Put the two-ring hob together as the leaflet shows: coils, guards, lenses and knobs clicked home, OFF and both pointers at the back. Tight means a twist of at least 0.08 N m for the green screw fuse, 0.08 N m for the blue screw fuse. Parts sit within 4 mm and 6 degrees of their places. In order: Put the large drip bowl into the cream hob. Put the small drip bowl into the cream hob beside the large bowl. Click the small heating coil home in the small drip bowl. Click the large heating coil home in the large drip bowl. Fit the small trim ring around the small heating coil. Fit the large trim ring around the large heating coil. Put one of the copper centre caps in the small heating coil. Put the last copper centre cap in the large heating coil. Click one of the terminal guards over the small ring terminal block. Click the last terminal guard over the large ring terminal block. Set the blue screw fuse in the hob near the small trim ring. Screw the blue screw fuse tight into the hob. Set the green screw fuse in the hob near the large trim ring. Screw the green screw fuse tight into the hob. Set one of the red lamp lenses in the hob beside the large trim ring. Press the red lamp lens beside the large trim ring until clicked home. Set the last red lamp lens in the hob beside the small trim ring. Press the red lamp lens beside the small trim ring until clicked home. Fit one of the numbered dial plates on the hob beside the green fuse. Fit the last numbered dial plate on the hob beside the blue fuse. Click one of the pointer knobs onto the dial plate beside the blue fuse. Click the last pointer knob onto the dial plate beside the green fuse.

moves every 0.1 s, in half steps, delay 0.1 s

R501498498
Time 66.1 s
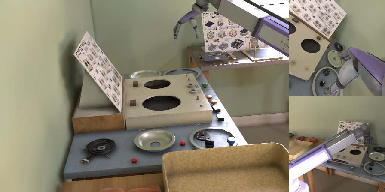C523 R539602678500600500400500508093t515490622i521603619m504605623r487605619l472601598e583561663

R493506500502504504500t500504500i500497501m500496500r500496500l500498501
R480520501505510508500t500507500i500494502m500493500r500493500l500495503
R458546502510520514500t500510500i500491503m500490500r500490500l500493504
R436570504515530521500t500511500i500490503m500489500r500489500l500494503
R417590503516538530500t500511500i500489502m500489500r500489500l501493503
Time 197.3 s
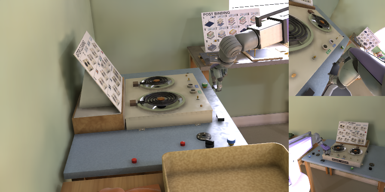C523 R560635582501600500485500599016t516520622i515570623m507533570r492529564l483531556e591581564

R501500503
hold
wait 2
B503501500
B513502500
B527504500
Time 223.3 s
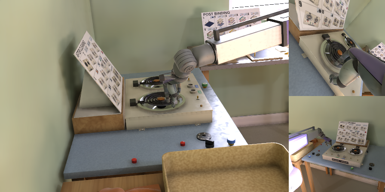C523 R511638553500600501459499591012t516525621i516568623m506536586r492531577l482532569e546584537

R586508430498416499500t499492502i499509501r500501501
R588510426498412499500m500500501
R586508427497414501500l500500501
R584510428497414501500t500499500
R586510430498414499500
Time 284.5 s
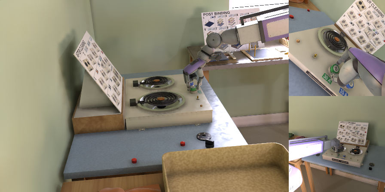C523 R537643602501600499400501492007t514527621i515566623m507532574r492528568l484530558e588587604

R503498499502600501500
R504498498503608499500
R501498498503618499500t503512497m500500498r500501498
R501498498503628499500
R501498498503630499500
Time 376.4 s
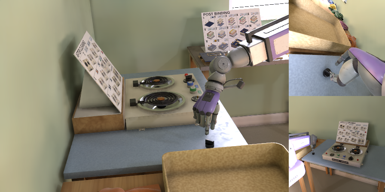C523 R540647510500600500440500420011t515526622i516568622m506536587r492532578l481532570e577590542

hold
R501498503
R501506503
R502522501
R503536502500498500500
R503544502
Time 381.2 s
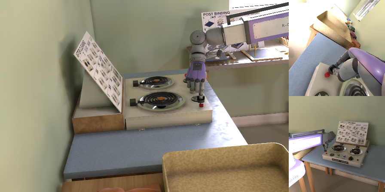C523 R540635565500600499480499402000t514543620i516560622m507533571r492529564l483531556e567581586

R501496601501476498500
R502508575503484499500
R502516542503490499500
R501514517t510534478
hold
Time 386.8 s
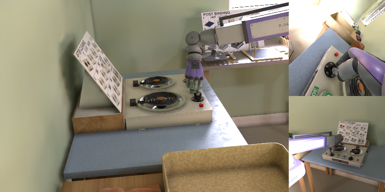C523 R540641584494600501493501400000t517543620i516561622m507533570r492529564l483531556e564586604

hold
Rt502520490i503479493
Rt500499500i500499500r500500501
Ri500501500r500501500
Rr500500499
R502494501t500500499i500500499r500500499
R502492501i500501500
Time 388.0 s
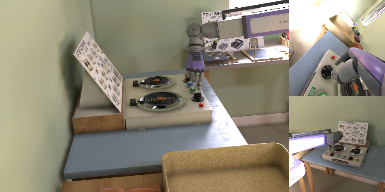C523 R542630584494600502493501400006t516532621i516571623m507534577r492529571l482531561e566578604

R529416502m500502504r500501503l500501504
R518452502i500498500m500501503r500501503l500501502
R507480500i500497500m500501503r500501502l500500504
Ri500497500m500501503
Ri500497500l500501502
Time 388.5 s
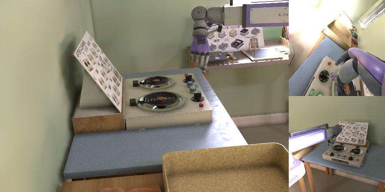C523 R546615584494600502493501400009t515528622i515569623m507535585r491531577l482532568e571564604

R502500501l500501502
hold
Rm500500501 B499500500
Rl500500501 B490499500
B476496500
B462494500
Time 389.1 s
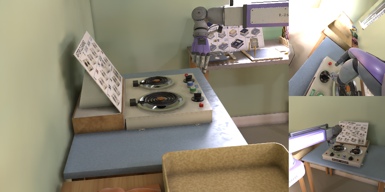C523 R548616584495600502493501400009t515528622i515567623m507536587r491532578l482532570e573564604

B458494500
B463495500
B479497500
hold
hold
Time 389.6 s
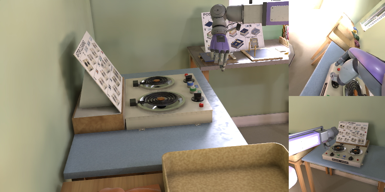C523 R566615585494600502493501400008t515528622i515567623m507536587r491532578l482532570e590564605

hold
hold
hold
hold
hold
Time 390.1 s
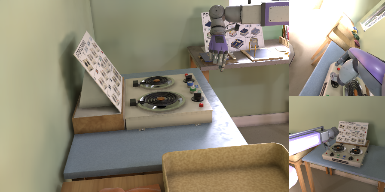C523 R565615585494600502493501400008t515528622i515567623m507536587r491532578l482532570e590564605

R494502501500512500500t500499500i500501500
R486506500498528499500t500495500i500505500
R472514499496554500500t500492500i500508500
R462518497496574500500t500491500i500509500
R454522497496588500500
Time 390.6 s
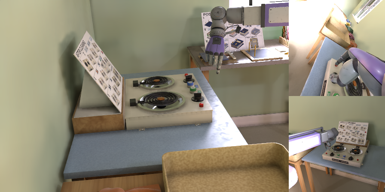C523 R561617585495600501468500405017t515523622i515572623m507536587r491532578l482532570e592566604

R453522496496594500500
R452524497496596500500
R452524497497596498500
R450524496498598499500
R450524496498596499500
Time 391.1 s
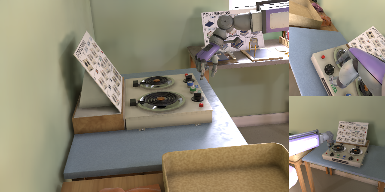C523 R549624584500600500409500458023t515518622i515577623m507536587r491532578l482532570e597571595

R456526495500584500500
R464528496500568500500
R478528498502542501500
R490524501502522501500
R497512501
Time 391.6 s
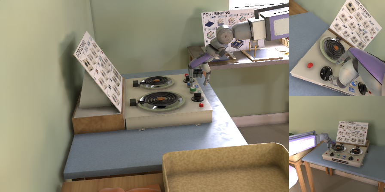C523 R540631583501600499401501514023t515518622i515577623m507536587r491532578l482532570e593576581

hold
hold
R502498501500500500500
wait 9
R502514501500502500500
R502530501
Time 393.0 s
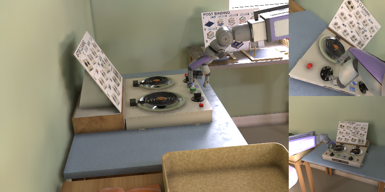C523 R540632583500600499401500516023t515518622i515577623m507536587r491532578l482532570e592578580

R502542501500502500500
R499542502
R502534501
R502522501
hold
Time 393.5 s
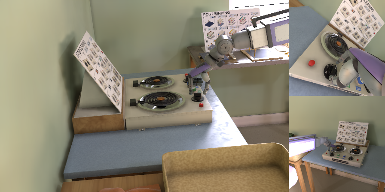C523 R539641583500600499402501517023t515518622i515577623m507536587r491532578l482532570e592585580

hold
hold
Rt500505500i500488499
Rt500506500i500487499
Rt500506500
Rt500505500i500499500
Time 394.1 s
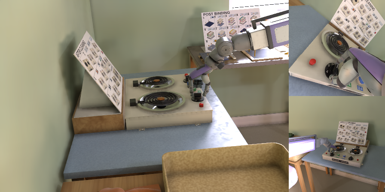C523 R540643583500600500402501517016t515521622i515570623m507536587r491532578l482532570e592586580

Rt500504500
Rt500501500
Rt501515495i503482496m500499498r500499498l501500499
Rt503530487i506465488m500498496r500499496l501499496
Rt505541478i509454479m500498496
Rt505540479m500498496r500499496l502499496
Rm500498496r500499496l502500496
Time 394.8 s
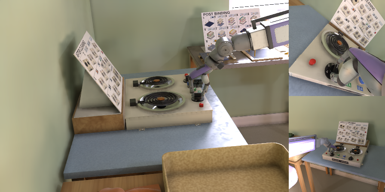C523 R540643583500600500402501517009t515527622i515567623m507534583r492531575l482531567e592586580

Rm500498496r500499496l502500496
Rm500499496r500499496l501499496
Rm500499496r500499496l500499496
Rm500499496r500499496l500499496
Rm500499496r500499496
R500502500m500499496r500499496l500500498
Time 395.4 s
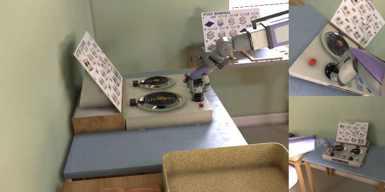C523 R540643583500600500402500517007t515528622i515568623m507532577r492529569l484530559e592586580

Rm500500496r500500496
R500498500
R502492501
R502488501t506539479m500500497r500500497l500501500
R500484500
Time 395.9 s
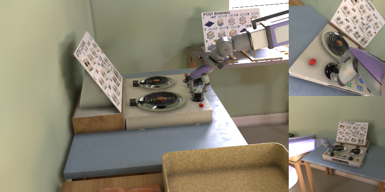C523 R540642583501600500402501517007t515528622i515568623m507532572r492529566l483530557e592586580

R500480500
R502478501
R502474501
R502486501
R502494501
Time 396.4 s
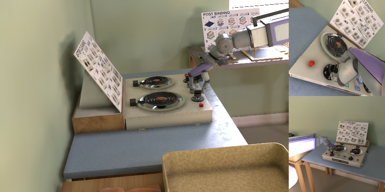C523 R540639583500600500402500517007t515528622i515568623m507532570r492528564l483531557e592584580

R502496501
hold
hold
hold
R502500501499486502500
R501502503499472502500
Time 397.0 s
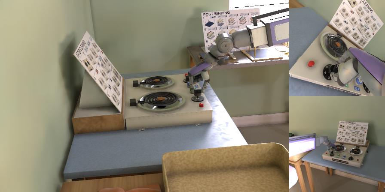C523 R540638583500600500401501517007t515528622i515568623m507532570r492528564l483531557e592583580

R501506503499466502500
R501508503500470500500
R502512501500482500500
R502514501
R502516501
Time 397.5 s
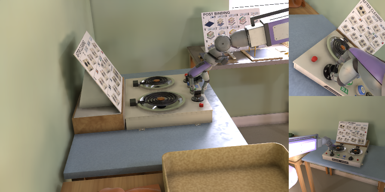C523 R540640583500600500400500494007t516528622i515568623m507532570r492528564l483531557e591585585

R502510501
hold
hold
R502506501500498500500
R502510501500496500500
R502512501
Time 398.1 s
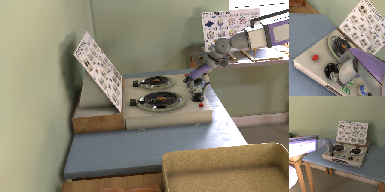C523 R540643583500600499400500493007t516528622i515568623m507532570r492528564l483531557e591587585

R500516500
R500520500
R501524503
R501526503
R499528502
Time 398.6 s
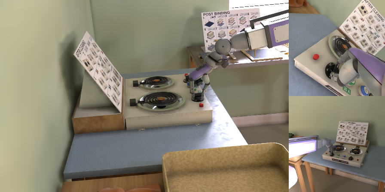C523 R540644583499600499400499493007t516528621i515568623m507532570r492528564l483531557e591588586

hold
hold
hold
R501510503
R501498503
R499494502
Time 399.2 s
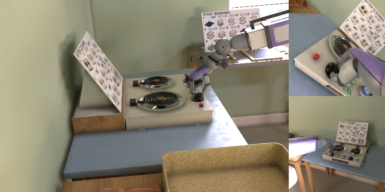C523 R540644583499600499400499492007t516528621i515568623m507532570r492528564l483531557e591588586

R500494500
R502494501
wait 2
R502496501t502522492i504476494
Rt500501500i500501500r500499500
Rt500499500r500499500
R502496501r500501500
Rt500500499i500500499r500501500
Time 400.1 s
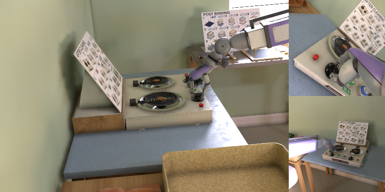C523 R540643583500600499400500493010t516525622i515569623m507532570r492528565l483531557e592587586

R502492501i500501500
R502482501t500496499i500504500m500500501
R502464501t500492500i500508500m500500506r499501504l499501504
R502426501t499494500i500506500m500502510r499501506l500500506
R501392503t499498501i500502500m500502508l500500510
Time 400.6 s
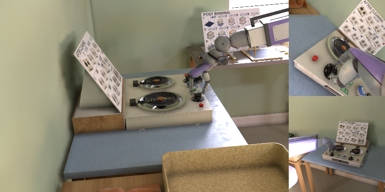C523 R540639583500600499400500492016t516522621i515574623m507532571r492529566l483531558e592584586

R501392503m499503509r500500506l500500506
R502412501i500498500m499501504r500500505l500501504
R500448500m500501503r500501503l500501504
Rm500501503r500501503l500501502
Rr500501502l500501502
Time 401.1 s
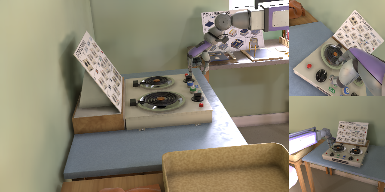C523 R540618583500600499400500493020t515519622i515576623m506534582r492530575l482532566e592566586

R502500501m500501503r500501502l500500502
Rm500501503l500500503
hold
hold
hold
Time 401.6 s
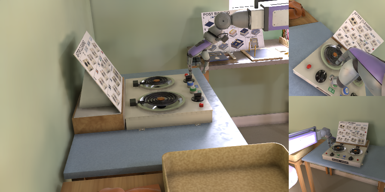C523 R540617583500600499400500493021t515519622i515575623m507536586r492531578l482532570e592566586

hold
hold
hold
hold
hold
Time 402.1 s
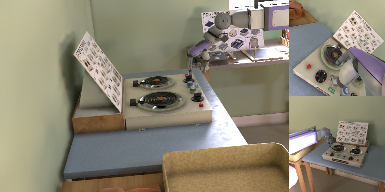C523 R540617583500600499400500492021t515519622i515575623m507536587r492531578l482532570e592566586

done
